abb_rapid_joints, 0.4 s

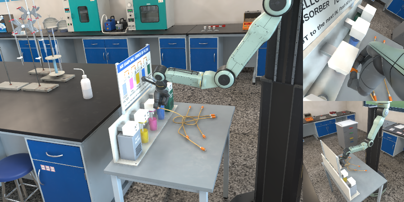R joints 63 26 72 -22 -89 95, 303 -579 163, 33 -6 -94, -87 -41 -27, 1, tips 21 41 128, 24 69 131, 8 54 76, -14 52 67. Torso joints 832. Base. Camera 1372 593 895, -61 -69 -39, -72 69 -9
MoveAbsJ [63.4,26.1,72.0,-21.6,-89.2,95.1], vmax, fine, tool0;
g_MoveTo 1.3;
Set_thumb [21.3,40.9,128.3];
Set_index [24.3,69.0,131.0];
Set_middle [7.8,53.7,75.9];
Set_ring [-14.3,51.6,67.2];
Set_torso [832.3];
Set_base [0.0,0.0,0.0];

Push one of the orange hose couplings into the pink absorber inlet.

MoveAbsJ [63.5,26.2,71.8,-21.4,-89.1,95.1], vmax, fine, tool0;
g_MoveTo 14.4;
Set_thumb [22.7,31.2,128.4];
Set_index [23.2,81.6,130.1];
Set_middle [7.8,52.7,81.9];
Set_ring [-14.3,49.6,72.2];
